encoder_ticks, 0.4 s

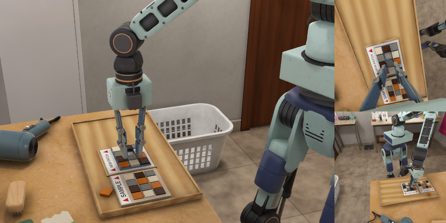R joints -8 59 -41 90 47 50 57, 547 -184 55, 0 0 -100, -95 32 0, 25. Torso joints 433. Base. Camera 1099 660 653, -55 -70 -44, -79 62 0
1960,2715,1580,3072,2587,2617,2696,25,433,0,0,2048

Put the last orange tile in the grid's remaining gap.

1960,2725,1608,2993,2534,2649,2607,0,433,0,0,2048
